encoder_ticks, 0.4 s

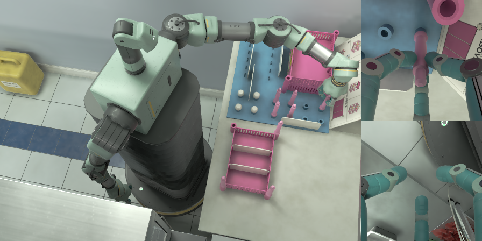R joints -26 11 -8 38 -141 18 118, -71 -290 479, -3 7 -100, 89 46 0, 40, tips 0 -28 147, 24 14 147, -24 14 147. L joints 79 36 -88 44 -122 96 32, 626 399 981, 0 0 -100, 61 79 0, 12, tips 0 13 146, 13 -8 146, -12 -7 146. Torso joints 502. Base. Camera 525 -447 2428, -25 31 -92, 88 47 -8
1749,2174,1953,2482,443,2249,3393,40,0,-28,147,24,14,147,-24,14,147,2944,2458,1049,2549,658,3141,2408,12,0,13,146,13,-8,146,-12,-7,146,502,0,0,2048

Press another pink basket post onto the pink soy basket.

1749,2174,1952,2482,444,2249,3393,40,0,-28,147,24,14,147,-24,14,147,2957,2463,1045,2559,656,3153,2408,11,0,-7,134,-13,7,127,15,9,126,502,0,0,2048
